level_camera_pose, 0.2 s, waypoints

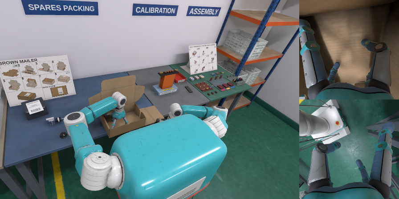R 234 908 760, -14 98 -12, 66 19 73, 58, tips 0 -36 123, 90 0 114, 0 36 123, -95 0 109. L -92 868 788, 1 100 1, -93 1 37, 79, tips 0 46 123, 96 0 109, 0 -46 123, -91 0 113. Base. Camera 1663, 9 63 78, 99 -14 0
R559727440486598488566519573058t500500500i500500500m500500500r500500500 L477717447501600501407501537079t500500500i500500500m500500500r500500500 B500500500

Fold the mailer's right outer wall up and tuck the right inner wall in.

R552734445478597502566514574058i504500496m500501500r498500498 L477721447501600501407500537080t500501500m500499501r497500497
